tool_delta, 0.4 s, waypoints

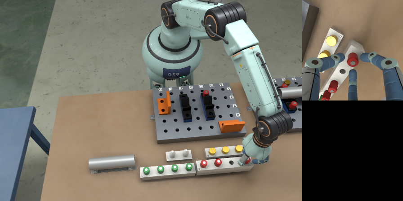R 338 875 359, -1 100 0, 10 0 -99, 37, tips 0 -27 147, 23 13 146, -23 14 146. Base. Camera 961, -2 81 59, 100 3 0

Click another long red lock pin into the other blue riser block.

R500500511500500501501t500500500i500500500m500500500 B500500500
